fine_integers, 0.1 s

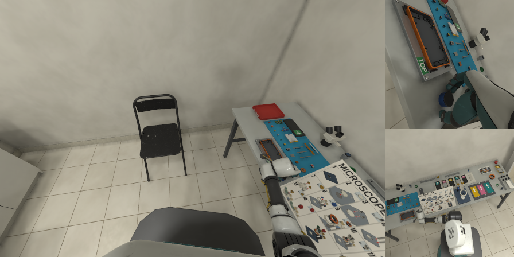R 425 -461 20, -19 -18 -97, 70 -72 0, 47, tips 15 16 124, 23 78 125, 6 78 125, -9 40 66, -22 39 60. Base. Camera 69 4 783, 65 7 -76, 10 -99 0
42462,-46073,1953,27984,11356,-3719,4699,1525,1562,12409,2346,7758,12542,624,7763,12503,-945,4039,6615,-2160,3917,6013,0,0,0

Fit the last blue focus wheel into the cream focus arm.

42505,-46030,1761,27990,11356,-3592,4711,1536,1537,12409,2351,7775,12544,622,7740,12484,-947,4038,6623,-2121,3935,5972,4,0,0
